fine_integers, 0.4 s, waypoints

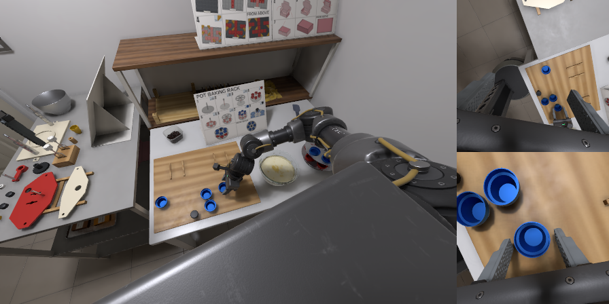R 401 -149 801, 13 33 -94, 92 -38 -1, 63. L 460 300 1242, 0 0 -100, 72 -69 0, 110. Base. Head -26 54. Camera 116 -32 1511, 53 -25 -81, -43 -90 0
40134,-14853,80074,-24138,-16135,-4363,6310,46012,30015,124218,28910,12271,56,11000,0,0,0,-4486,9479

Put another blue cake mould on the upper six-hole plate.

40146,-14848,79562,-24170,-16149,-4335,6310,46018,30045,124208,28909,12271,57,11000,-5,-11,-4,-4485,9474
